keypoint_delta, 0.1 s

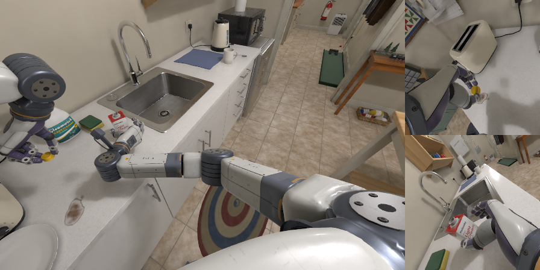R -321 452 469, -63 26 74, 76 0 65, 74, tips 15 2 124, 21 91 125, 4 91 125, -12 92 122, -28 93 108. L -422 346 251, 0 100 1, 86 0 51, 19, tips 16 -30 124, 25 -63 125, 5 -64 125, -10 -43 56, -22 -41 51. Base. Camera 1456, 0 73 68, 100 0 0

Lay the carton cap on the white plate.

R521489473498500498504500503t500499500i500500500m500500500r500500500l500500500 L485514452486500491513500503t502483495i498510497m501507497r500501500l501501500 B500500500
